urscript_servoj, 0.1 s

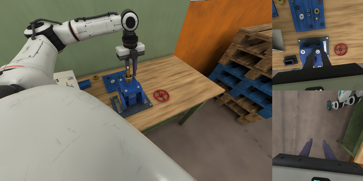R joints -8 125 0 72 125 -92 9, 382 -588 1127, 0 0 -100, 40 92 0, 45. L joints 98 66 -89 104 95 -97 -74, 437 344 990, 0 0 -100, 92 -39 0, 26. Torso joints 364. Base. Head 40 49. Camera 130 50 1330, 50 43 -75, 64 -76 0
servoj([-0.1448, 2.1772, 0.0081, 1.2508, 2.1890, -1.6129, 0.1557]) # right
rq_move(164) # right
servoj([1.7073, 1.1473, -1.5498, 1.8231, 1.6636, -1.7002, -1.2906]) # left
rq_move(203) # left
set_torso([0.364])
set_base([0.000, 0.000, 0.0000])
set_head([0.7004, 0.8502])

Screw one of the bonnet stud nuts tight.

servoj([-0.1453, 2.1773, 0.0085, 1.2499, 2.1892, -1.6133, 0.1551]) # right
servoj([1.7339, 1.1463, -1.5822, 1.8200, 1.6739, -1.6895, -0.8218]) # left
set_base([0.000, 0.000, -0.0001])
